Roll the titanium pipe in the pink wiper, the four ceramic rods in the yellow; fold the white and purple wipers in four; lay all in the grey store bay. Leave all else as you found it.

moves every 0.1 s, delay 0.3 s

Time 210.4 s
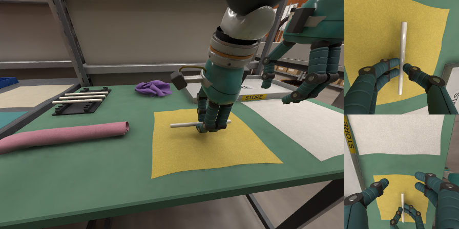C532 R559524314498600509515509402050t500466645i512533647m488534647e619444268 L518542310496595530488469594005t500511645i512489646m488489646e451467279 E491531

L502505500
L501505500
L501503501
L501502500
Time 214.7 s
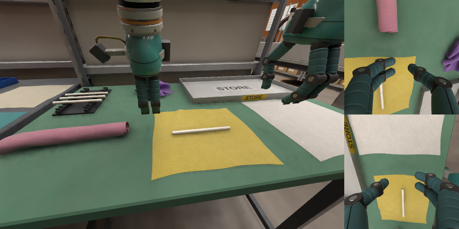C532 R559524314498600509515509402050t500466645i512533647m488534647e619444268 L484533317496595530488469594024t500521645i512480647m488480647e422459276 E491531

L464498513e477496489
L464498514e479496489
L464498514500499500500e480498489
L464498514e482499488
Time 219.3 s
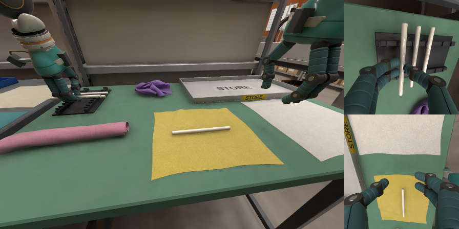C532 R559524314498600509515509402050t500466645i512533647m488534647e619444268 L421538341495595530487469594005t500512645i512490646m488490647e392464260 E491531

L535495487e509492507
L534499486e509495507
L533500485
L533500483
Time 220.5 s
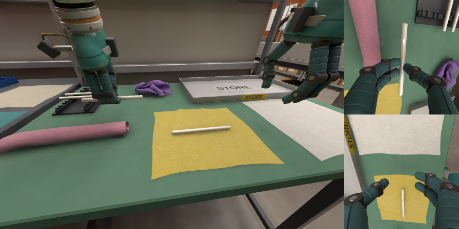C532 R559523314498600509515509402050t500466645i512533647m488534647e619444268 L463532322495595531487469594005t500512645i512490646m488490647e403457268 E491531

L533502484500501500500e525498510
L533502485
L534502486
L535503487
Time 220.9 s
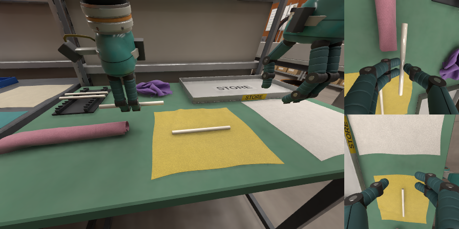C532 R559523314498600509515509402050t500466645i512533647m488534647e619444268 L478532314496595531487469594005t500512645i512490646m488490647e412458272 E491531

L536502490
L536503492
L536506494
L535509497
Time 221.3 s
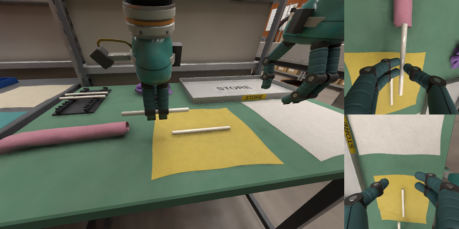C532 R559524314498600509515509402050t500466645i512533647m488534647e619444268 L492534309496595531488469594005t500512645i512490646m488490647e424458276 E491531

L534512499
L532515499
L525514500
L517510500500500500500
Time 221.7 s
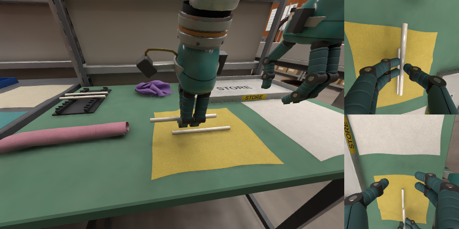C532 R559524314498600509515509402050t500466645i512533647m488534647e619444268 L510538307496595531488469594005t500512645i512490646m488490647e442463279 E491531

L508505500
hold
hold
hold
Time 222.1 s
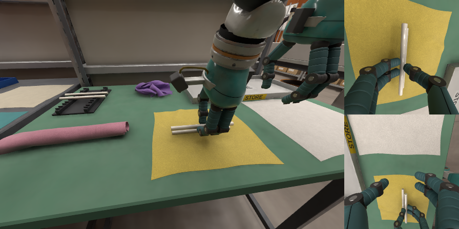C532 R559524314498600509515509402050t500466645i512533647m488534647e619444268 L518542307495595530488469594005t500512645i512490646m488490647e451467279 E491531

L500501500
L500503500
L501504500
L502504500
L502505500
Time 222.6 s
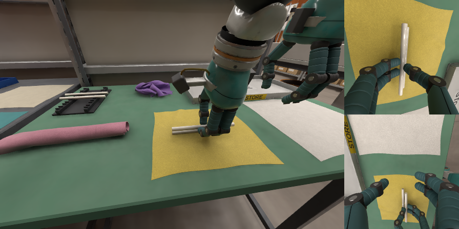C532 R559524314498600509515509402050t500466645i512533647m488534647e619444268 L518542307496595531488469594005t500512645i512490646m488490647e451467279 E491531

L501505500
L501504501
L501502501
hold
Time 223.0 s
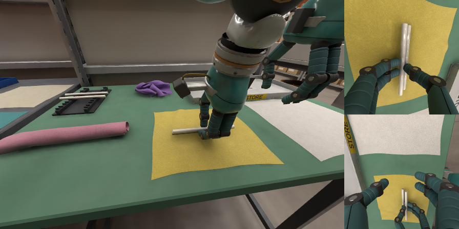C532 R559524314498600509515509402050t500466645i512533647m488534647e619444268 L519544307496595530488469594005t500512645i512490646m488490647e451468279 E491531

hold
L500500500t500495498i500504499m500504498
Lt500499500i500501500m500501500
Lt500502500i500499500m500498500
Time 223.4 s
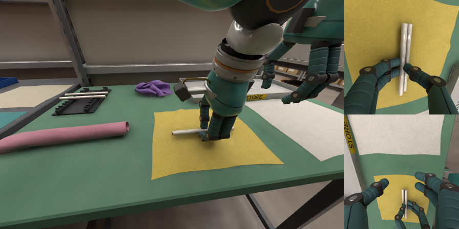C532 R559524314498600509515509402050t500466645i512533647m488534647e619444268 L519545307496595531488469594005t500512645i512490646m488490647e452469279 E491531

Lt500503500i500497500m500497500
Lt500504500i500496500m500496500
Lt500507500i500492500m500492500
Lt500505500
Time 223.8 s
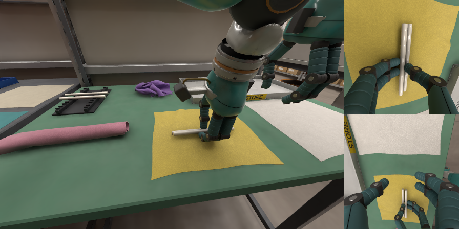C532 R559524314498600509515509402050t500466645i512533647m488534647e619444268 L519546307496595531488469594008t500513646i512489647m488489647e452469279 E491531

hold
hold
Lt500501500
hold
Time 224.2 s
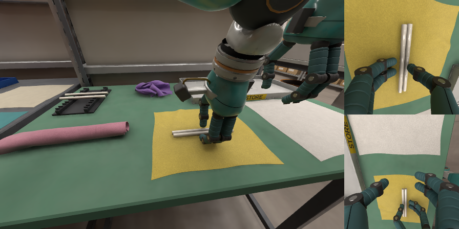C532 R559524314498600509515509402050t500466645i512533647m488534647e619444268 L519546307496595531488469594021t500520645i512482647m488481647e452469279 E491531

hold
L500491499
L497483498
L487478500
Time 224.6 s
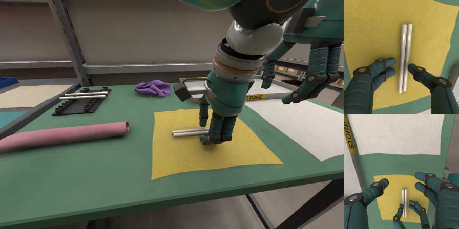C532 R559524314498600509515509402050t500466645i512533647m488534647e619444268 L519545307496595531488469594022t500520645i512481647m488481647e452469279 E491531

L475479502
L468483505e470484499
L465489507
L463493509
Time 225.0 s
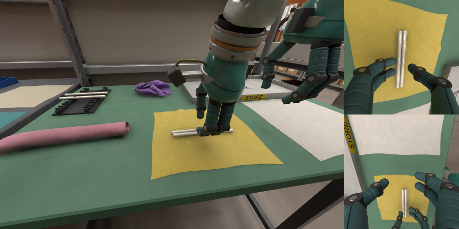C532 R559524314498600509515509402050t500466645i512533647m488534647e619444268 L515538307496595531488469594023t500520645i512481647m488481647e449465279 E491531

L463496510
L464496512
L464497514
L465498515
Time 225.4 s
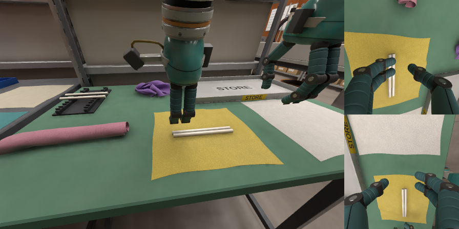C532 R559524314498600509515509402050t500466645i512533647m488534647e619444268 L499534310496595531488469594023t500520645i512481647m488481647e434460278 E491531

L466498516
L466498518
L466498519
L467499519e480497491
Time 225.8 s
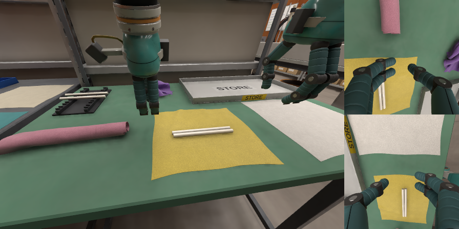C532 R559524314498600509515509402050t500466645i512533647m488534647e619444268 L484532316496595530488469594023t500520645i512481647m488481647e421459275 E491531

L467498519e483497492
L467498519e484499492
L467499520e485501492
L467499520e487501493
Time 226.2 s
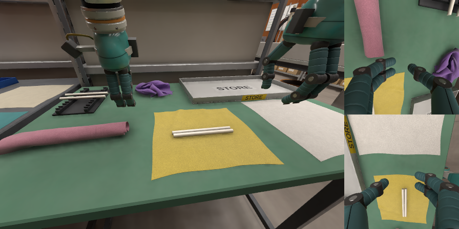C532 R559524314498600509515509402050t500466645i512533647m488534647e619444268 L469532324496595530488469594023t500520645i512481647m488481647e411458271 E491531

L467500520500499500500
L468500519
L467499519
L467499518
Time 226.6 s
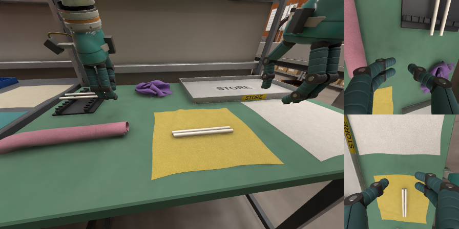C532 R559524314498600509515509402050t500466645i512533647m488534647e619444268 L455531332495595530488469594023t500520645i512481647m488481647e404458268 E491531

L466500518500500499500
L466501517
L466504515
L467510513
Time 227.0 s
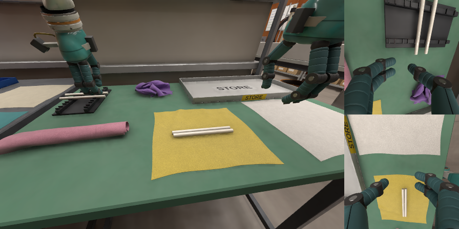C532 R559524314498600509515509402050t500466645i512533647m488534647e619444268 L440531340495595530487469594023t500521645i512481647m488481647e400460266 E491531

L470515512
L477514509
L484510506
L492505503
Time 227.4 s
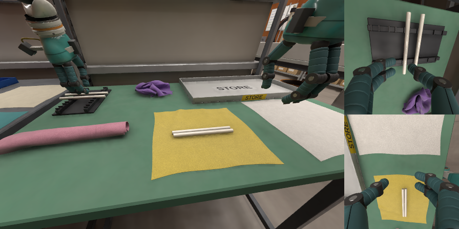C532 R559524314498600509515509402050t500466645i512533647m488534647e619444268 L425534347496595530487470594023t500521645i512481647m488481647e397463264 E491531

L498502501
hold
hold
L500505502
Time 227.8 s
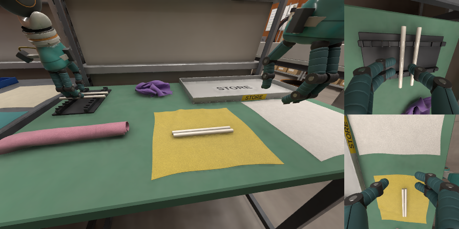C532 R559524314498600509515509402050t500466645i512533647m488534647e619444268 L419538349496595530487470594023t500521645i512481647m488481647e397466264 E491531

L500510503
L499513503
L499511503
L500507502
hold
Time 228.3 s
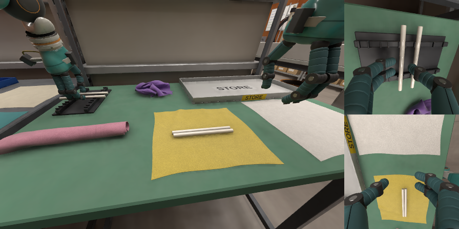C532 R559524314498600509515509402050t500466645i512533647m488534647e619444268 L419541350495595530487470594023t500521645i512481647m488481647e398469265 E491531

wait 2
Lt500495500i500506500m500506500
hold
Lt500495500i500506500m500506500
Lt500495500i500506500m500506500
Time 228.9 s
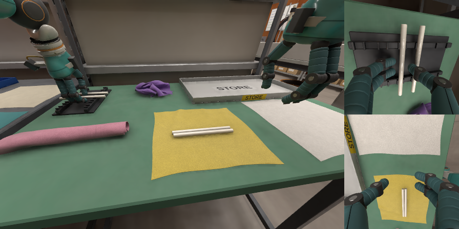C532 R559524314498600509515509402050t500466645i512533647m488534647e619444268 L419543351495595530487470594023t500521645i512481647m488481647e399470265 E491531

Lt500495500i500506500m500506500
Lt500495500i500506500m500506500
Lt500500499i500501499m500503499
Lt500496498i500504498m500504498
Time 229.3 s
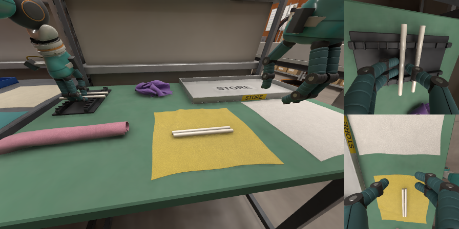C532 R559524314498600509515509402050t500466645i512533647m488534647e619444268 L419543351495595530487470594011t500515645i512487647m488487647e399470265 E491531

Lt500492497i500507497m500506497
Lt500489496i500508497m500508497
Lt500490496
Li500509497m500508497
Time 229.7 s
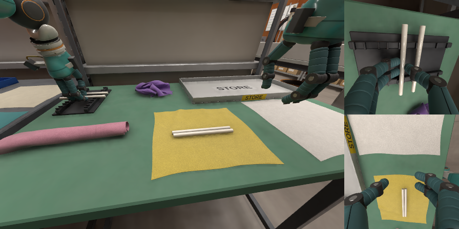C532 R559524314498600509515509402050t500466645i512533647m488534647e619444268 L419543351495595530487470594007t500513645i512490647m488490647e399470265 E491531

hold
hold
L500491499
L502482497
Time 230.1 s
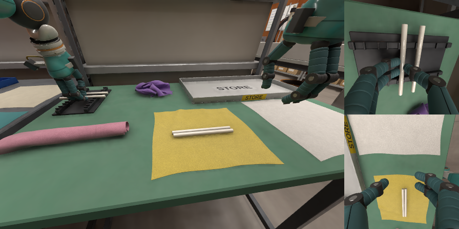C532 R559524314498600509515509402050t500466645i512533647m488534647e619444268 L419543351495595530487470594005t500512645i512490647m488490647e399470265 E491531

L512476494
L523478490
L531483488e503484501
L534491487
